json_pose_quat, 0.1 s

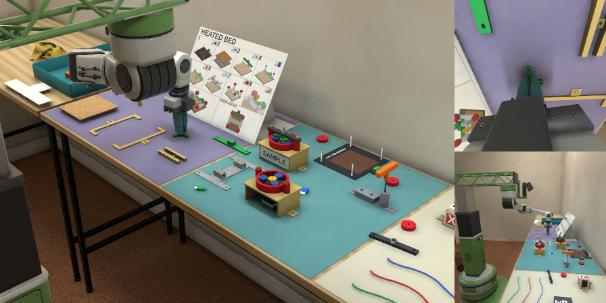R 697 385 26, 0 0 -100, -99 -15 0, 7. Base. Camera -407 -1126 934, 57 67 -47, 75 -66 -3
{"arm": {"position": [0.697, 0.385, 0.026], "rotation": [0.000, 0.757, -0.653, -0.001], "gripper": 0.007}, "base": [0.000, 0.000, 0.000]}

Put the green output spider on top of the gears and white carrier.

{"arm": {"position": [0.695, 0.374, 0.049], "rotation": [0.000, 0.753, -0.658, -0.001], "gripper": 0.000}}
